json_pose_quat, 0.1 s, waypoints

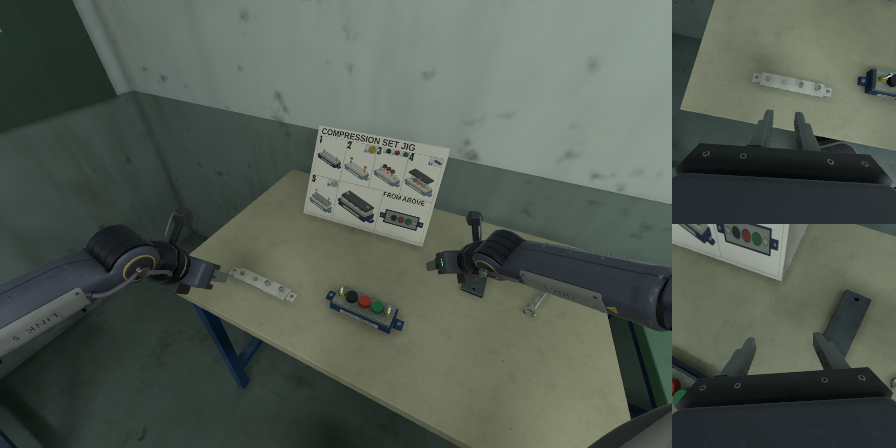R 546 -249 97, 59 7 -81, 10 -99 0, 78. L 444 284 156, 52 -17 -84, -30 -95 0, 28. Base. Camera 56 5 646, 76 4 -65, 5 -100 0
{"right": {"position": [0.546, -0.249, 0.097], "rotation": [0.018, -0.949, -0.049, -0.311], "gripper": 0.078}, "left": {"position": [0.444, 0.284, 0.156], "rotation": [0.043, 0.947, -0.147, 0.284], "gripper": 0.028}, "base": [0.000, 0.000, 0.000]}

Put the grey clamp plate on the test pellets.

{"right": {"position": [0.572, -0.302, 0.096], "rotation": [-0.027, -0.947, 0.074, -0.310]}, "left": {"position": [0.443, 0.284, 0.156]}, "base": [0.000, 0.000, 0.001]}
